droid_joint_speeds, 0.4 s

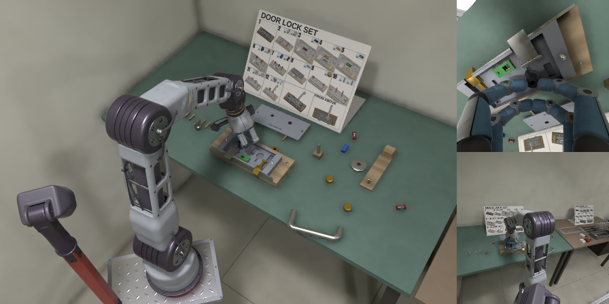R joints 40 4 120 -9 50 -48, 631 -301 64, 1 -16 -99, 97 24 -3, 13, tips 18 -15 131, 18 15 131, -18 5 131, -18 -6 131. Torso joints 186. Base. Camera -295 -185 1143, 64 -3 -77, -17 -98 -10

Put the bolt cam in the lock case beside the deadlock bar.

[0.00, 0.02, 0.02, -0.01, -0.03, 0.04, 1.00, 0.000, 0.000, 0.000, 0.000, 0.000, 0.000, 0.000, 0.000, 0.000, 0.000, 0.000, 0.000, 0.000, 0.000, 0.000, 0.000]
